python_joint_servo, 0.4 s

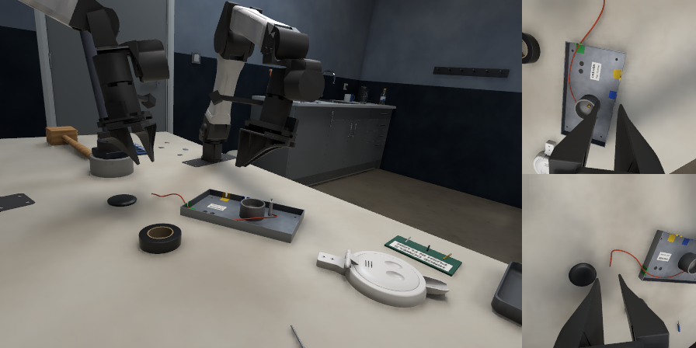R joints 61 -9 121 55 99 107, 193 -36 887, 25 11 -96, 70 66 25, 27. L joints 25 22 86 69 78 41, 349 90 896, -4 -22 -98, -26 94 -20, 27. Camera 727 -393 1061, -53 79 -29, 81 58 10
right.servo_j([1.058, -0.155, 2.119, 0.958, 1.733, 1.865])
right.gripper.move(0.027)
left.servo_j([0.445, 0.387, 1.494, 1.205, 1.354, 0.713])
left.gripper.move(0.027)

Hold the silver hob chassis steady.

finish()
